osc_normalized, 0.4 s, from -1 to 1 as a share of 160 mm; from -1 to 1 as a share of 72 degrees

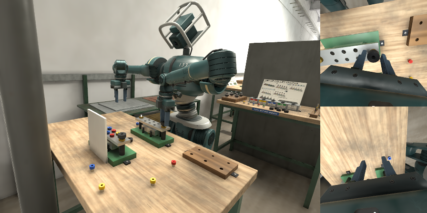R 301 -262 166, 0 1 -100, -100 0 0, 46. L 268 88 117, 0 0 -100, 36 93 0, 41. Base. Camera 854 651 402, -68 -69 -25, -72 69 5

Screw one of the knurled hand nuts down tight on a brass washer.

[0.000, 0.000, 0.000, 0.000, 0.000, 0.000, 0.17, 0.004, -0.005, -0.001, 0.006, 0.002, 0.656, 0.25, 0.000, 0.000, 0.000]
